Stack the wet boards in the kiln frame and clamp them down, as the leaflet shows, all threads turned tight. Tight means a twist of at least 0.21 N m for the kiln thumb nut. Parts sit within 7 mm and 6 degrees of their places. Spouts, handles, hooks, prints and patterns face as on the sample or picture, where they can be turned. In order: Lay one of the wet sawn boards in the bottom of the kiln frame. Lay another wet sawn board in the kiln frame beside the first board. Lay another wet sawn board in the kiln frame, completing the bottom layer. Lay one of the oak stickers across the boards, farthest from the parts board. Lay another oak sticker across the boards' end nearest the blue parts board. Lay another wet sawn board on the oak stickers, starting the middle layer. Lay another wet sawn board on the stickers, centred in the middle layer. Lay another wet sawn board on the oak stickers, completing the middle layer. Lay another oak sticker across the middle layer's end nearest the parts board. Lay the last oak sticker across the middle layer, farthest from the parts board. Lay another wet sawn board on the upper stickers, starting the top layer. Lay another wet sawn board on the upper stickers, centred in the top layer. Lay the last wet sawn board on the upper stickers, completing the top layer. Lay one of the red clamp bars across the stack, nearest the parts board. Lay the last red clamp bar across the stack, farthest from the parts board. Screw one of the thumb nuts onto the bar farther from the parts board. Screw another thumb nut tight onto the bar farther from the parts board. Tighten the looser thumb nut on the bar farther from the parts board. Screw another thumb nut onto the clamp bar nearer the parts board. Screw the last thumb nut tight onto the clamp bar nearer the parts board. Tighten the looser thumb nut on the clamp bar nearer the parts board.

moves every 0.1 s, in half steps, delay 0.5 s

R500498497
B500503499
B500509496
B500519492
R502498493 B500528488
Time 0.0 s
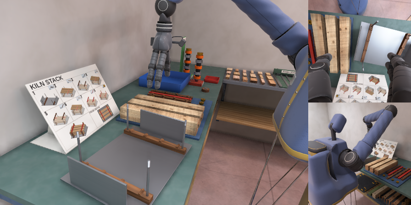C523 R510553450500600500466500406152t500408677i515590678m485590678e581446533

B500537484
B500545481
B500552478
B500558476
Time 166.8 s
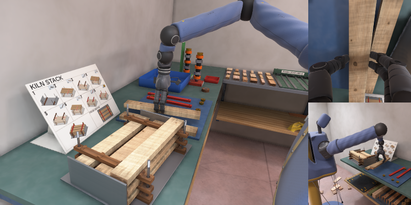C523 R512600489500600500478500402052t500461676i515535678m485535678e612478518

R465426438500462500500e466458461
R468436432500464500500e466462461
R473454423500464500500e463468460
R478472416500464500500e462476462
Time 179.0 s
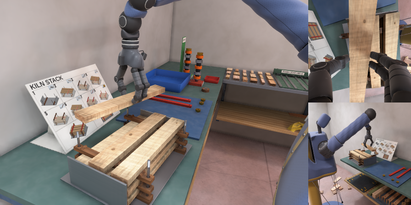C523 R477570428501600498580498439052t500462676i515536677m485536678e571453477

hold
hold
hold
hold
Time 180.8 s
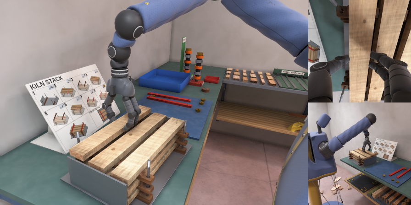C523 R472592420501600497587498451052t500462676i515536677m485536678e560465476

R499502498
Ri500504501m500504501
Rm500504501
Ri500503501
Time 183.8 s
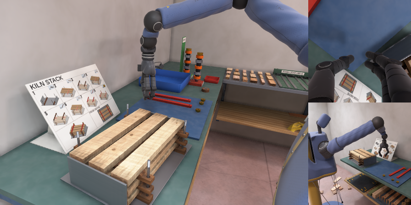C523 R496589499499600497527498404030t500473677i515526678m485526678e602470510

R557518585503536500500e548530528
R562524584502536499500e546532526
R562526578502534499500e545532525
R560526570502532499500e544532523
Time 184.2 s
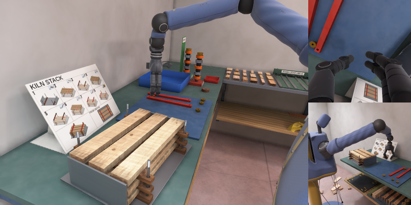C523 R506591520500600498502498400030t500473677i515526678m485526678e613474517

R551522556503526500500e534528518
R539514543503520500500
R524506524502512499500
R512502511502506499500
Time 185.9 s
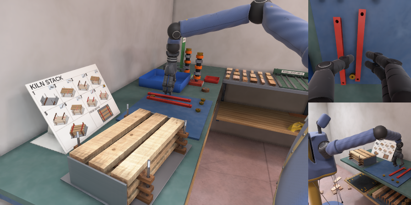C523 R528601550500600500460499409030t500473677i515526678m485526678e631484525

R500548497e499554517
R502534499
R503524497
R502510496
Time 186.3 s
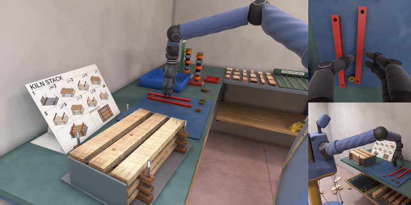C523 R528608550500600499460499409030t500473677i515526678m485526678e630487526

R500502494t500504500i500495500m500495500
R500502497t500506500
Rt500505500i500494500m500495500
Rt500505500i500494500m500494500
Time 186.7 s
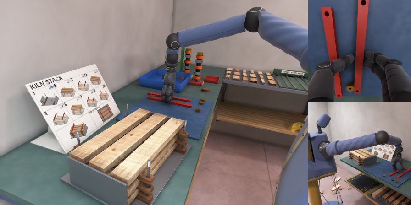C523 R528616550500600499460499409030t500473677i515526678m485526678e629495529

Rt500505500i500494500m500495500
Rt500504499i500497499m500497499
Rt500512495i500491496m500491496
Rt500520491i500485494m500486494
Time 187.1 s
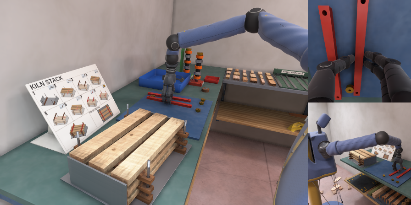C523 R528617550500600500460500409023t500476677i515522678m485522678e629495529

R502498496t500522490i500483493m500484493
R500492494t500522491m500484494
R497476490
R494458481498502501500
R487444464
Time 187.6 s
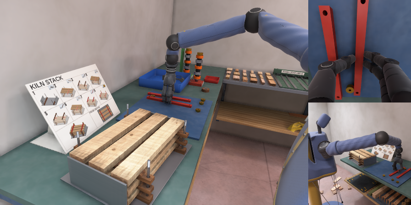C523 R528617550500600500459500409019t500478676i515519678m485519678e629495529

R480440443500504500500
R472444421500504500500e482474489
R470452407498504501500e480476489
R472460397e478482490
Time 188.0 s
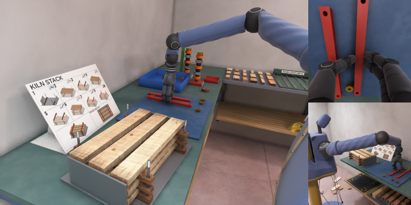C523 R527613549500600499459499409018t500479676i515519678m485519678e630494528

R475464395499502498500e475486490
R476466392497502500500e472486489
R477466390e471486488
R479466389e467484486
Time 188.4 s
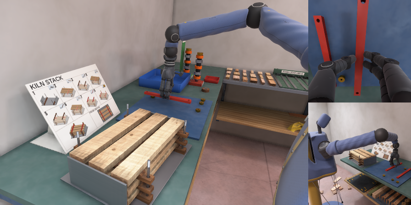C523 R522603533499600499457499410018t500479676i515519678m485519678e628488526

R479468389500502500500e464480483
R477466390e458456470
R477466390e457450466
R479464389497500500500e458468473
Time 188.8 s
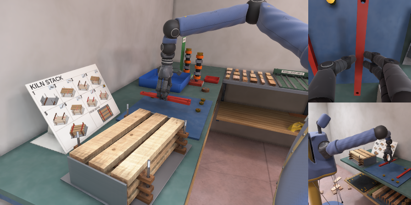C523 R517596511499600499455498411018t500479676i515519678m485519678e623483523

R480464391497502500500e459480477
R484464392e461480476
R487464393497502500500e461482476
R487462393e461484476
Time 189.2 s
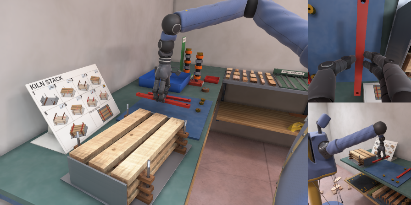C523 R512590488499600499454499411018t500479676i515519678m485519678e615474517

R488464400497502500500e461484473
R491470416e466486476
R494476434498502501500e474490482
R496484459e484498490
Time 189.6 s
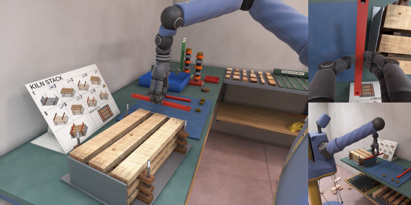C523 R509583465499600498453498412018t500479676i515519678m485519678e606469511

R497490479e495502497
R499496490e498504501
hold
hold
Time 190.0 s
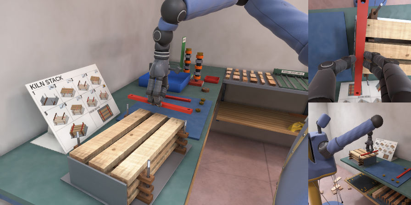C523 R507577447498600498452498412018t500479676i515519678m485519678e598464505

R500496497
hold
hold
hold
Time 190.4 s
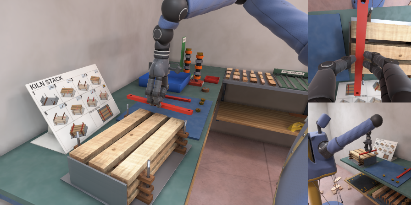C523 R507576444498600498452497412018t500479676i515519678m485519678e597464504

hold
R499498493
R495500485
R489506475
R487510469
R488512474500502500500
R494514484
R499516493
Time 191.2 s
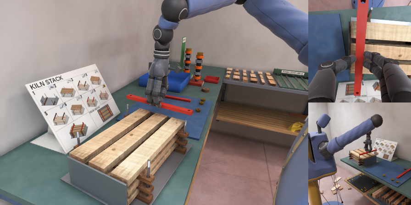C523 R507577443498600497452497412018t500479676i515519678m485519678e596464504

R502514496
R500510497
R500504497
hold
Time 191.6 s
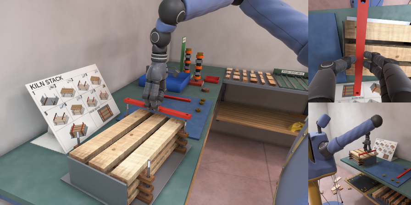C523 R504580438498600497451497413018t500479676i515519678m485519678e591466503

hold
hold
R500500497e500500500
R500506497e498504501
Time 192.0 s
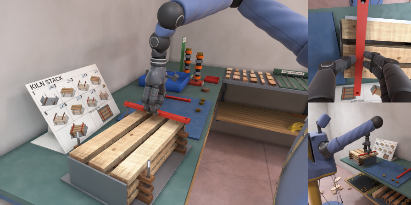C523 R504583438498600497451497413018t500479676i515519678m485519678e590468503

R500514497e495512504
R500520497e494516505
R500518497
R502514496t500516494i500487495m500487495
R502508496t500505499i500496499m500496499
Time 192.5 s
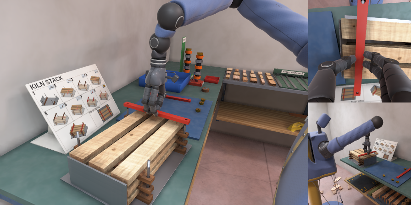C523 R504584438498600497451497413018t500479676i515519678m485519678e590468503

Rt500499500i500501500m500501500
R500498497t500498500i500502500m500502500
Rt500497500i500503500m500503500
Rt500497500
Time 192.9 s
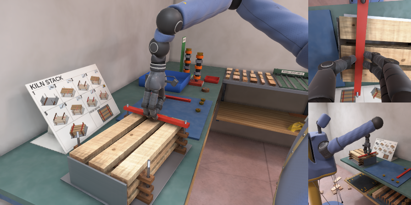C523 R504588438498600497451497413018t500479676i515519678m485519678e589471504

R500496497
Rt500498500
R500496497i500502500m500501500
Rm500502500
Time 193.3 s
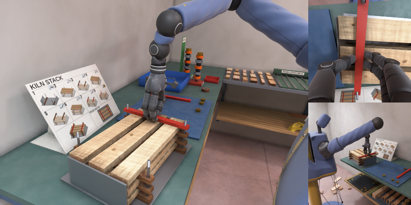C523 R504589438498600497451497413023t500477676i515522678m485522678e588471504

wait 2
R500494497
R502490499
R504480507
R504474520500498500500
R508474543
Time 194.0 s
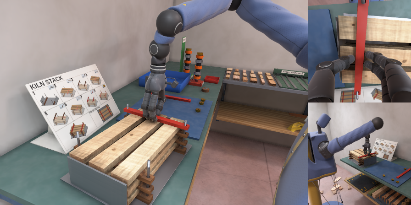C523 R504589438498600497451497413028t500474676i515525678m485525678e589471504

R515478564502496499500e545492519
R519486584502496499500e553496525
R520492597502496499500e557504530
R521502604502496499500e557512533
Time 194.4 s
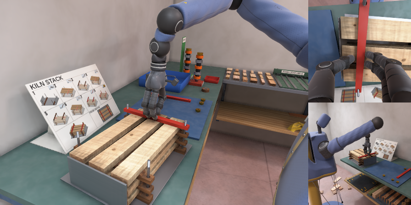C523 R504586441498600497452496413028t500474676i515525678m485525678e591470505

R522506605503496500500t500498501i500501500m500501500e554514530
R521510604503496500500e553514528
R519512602e545518525
R519512602503498500500e542518522
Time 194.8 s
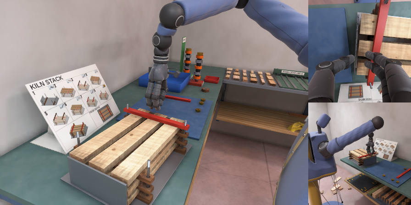C523 R508583458499600497454497411028t500474676i515525678m485525678e603469510

R521514604e538518520
R521514604503498500500e534518518
R522512605e530518516
R522512602502498499500e526518515
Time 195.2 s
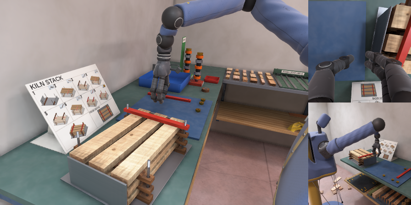C523 R512585481499600497456497410030t500473677i515526678m485526678e614472516

R521512604503498500500e522518513
R521514604503496500500e518518511
R521514604e515518511
R522514602503498500500
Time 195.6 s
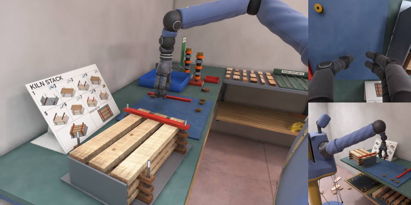C523 R516589505499600497458497409031t500472677i515526678m485526678e622475520

R522514602
R522514602504498499500
R522516602504496499500e491518505
R522518600503496500500e488518505
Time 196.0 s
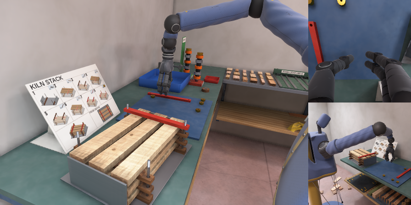C523 R520592528499600497460497409031t500472677i515526678m485526678e627478522

R523516591503496500500e488520505
R520512575e485520505
R515510558503498500500
R509506535
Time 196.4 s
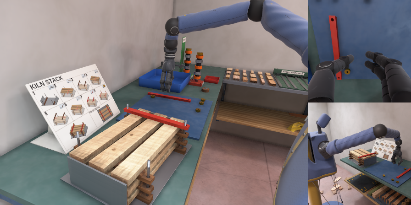C523 R525596551500600498462498408031t500472677i515526678m485526678e628482524

R503500516
hold
R500496497
hold
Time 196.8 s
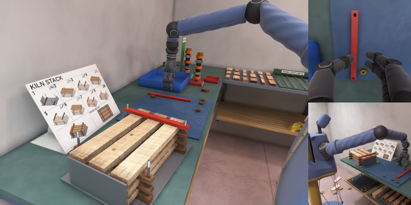C523 R529600568500600498464498407031t500472677i515526678m485526678e627485525

hold
hold
hold
hold
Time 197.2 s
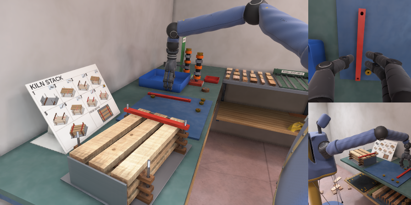C523 R529600571499600499464499407031t500472677i515526678m485526678e626485525

hold
hold
R500494497
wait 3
R502502496
R502512496
R500532497e493542514
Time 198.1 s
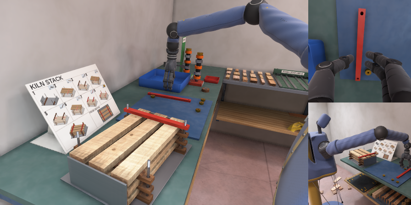C523 R529600571499600499464499407031t500472677i515526678m485526678e626485525

R500548497e494556518
R502556499
R500550497
R500534494
R500522494
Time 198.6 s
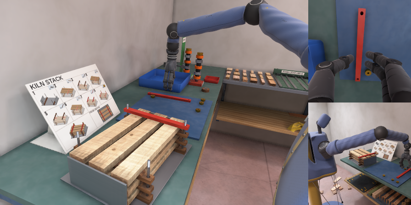C523 R529602571499600499464499407031t500472677i515526678m485526678e626488526

R500508497
R500502497t500505500i500495500m500495500
R500500497t500506500i500494500m500494500
Rt500506500
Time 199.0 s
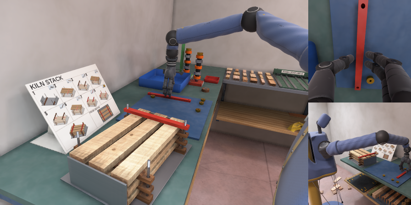C523 R529614571500600499464499407031t500472677i515526678m485526678e626496528

Rt500506500i500494500m500494500
Rt500505499i500497499m500497499
Rt500513495i500491496m500491496
Rt500521491i500485494m500485494
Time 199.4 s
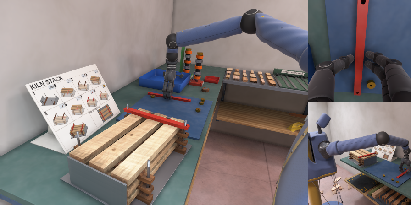C523 R529617571499600499464499407027t500474677i515524678m485524678e626497529

Rt500523489i500483493m500483493
R500496494i500482493m500483493
R500490494
R499474493t500521491
R498458489
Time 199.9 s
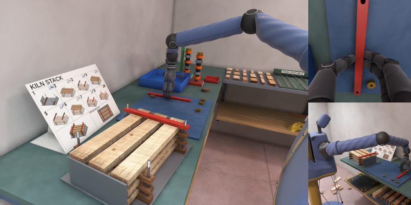C523 R529617571499600500464499407019t500478677i515520678m485520678e626497528

R492448472
R486444454
R480450430e492474491
R474458414500502500500e489476491
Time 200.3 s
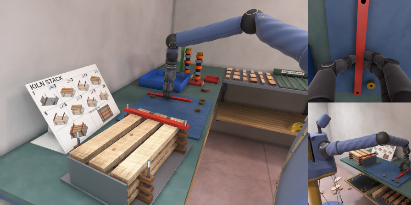C523 R529616571500600499464499407018t500479676i515520678m485520678e626496528

R469464403e488484492
R468468398497502500500e484488493
R469470397497502500500e479488491
R468470395e477488491
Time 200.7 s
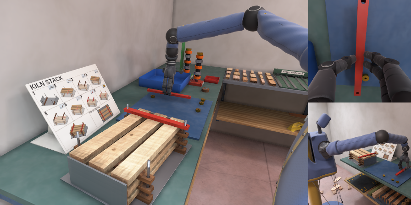C523 R527606564499600500464499407018t500479676i515520678m485520678e628490527

R470470394500502500500e477490491
R469468397e472488489
R469470397497502500500e467486486
R468470398e464486486
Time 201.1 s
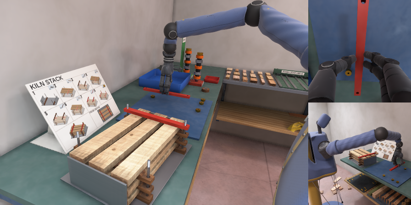C523 R521600543499600499462499407018t500479676i515520678m485520678e626485525

R467470397497502500500e463488484
R468470395e459470474
R468468395498502501500e454456465
R469468397e457464468
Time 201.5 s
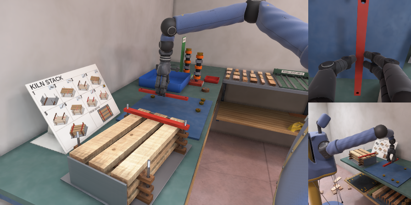C523 R515594521499600500461500408018t500479676i515520678m485520678e621481522

R469470397498502501500e457480474
R472472397497504500500e454488477
R471470399e451486474
R471470396498504501500e451488471
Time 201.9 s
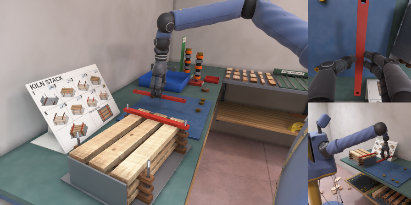C523 R508589499499600499460499408018t500479676i515520678m485520678e612474516

R471470396e450490469
R471470396498504501500e449490468
R471474396e446490465
R471480396497502500500e443494462
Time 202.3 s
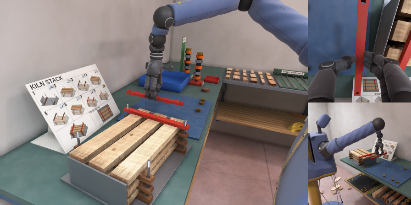C523 R502583478499600499458498409018t500479676i515520678m485520678e602469510

R468484395497502500500e439498460
R467490394e437500457
R467494394500502500500e434502454
R467498394e434504451
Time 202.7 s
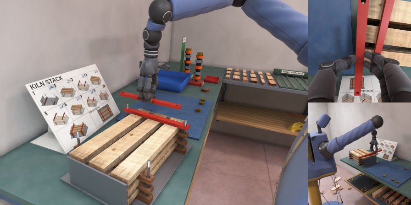C523 R496578455498600499455498411018t500479676i515520678m485520678e591465502

R467498394498502501500e436506450
R467498394498502501500e437506446
R468496395498502501500e438506443
R467496394498502501500e438506440
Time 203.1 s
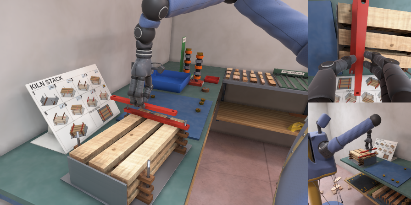C523 R489576433499600498454498411018t500479676i515520678m485520678e577464492

R468496398e441506437
R469498403498502501500e446510441
R475498419e456510448
R482498439e468506459
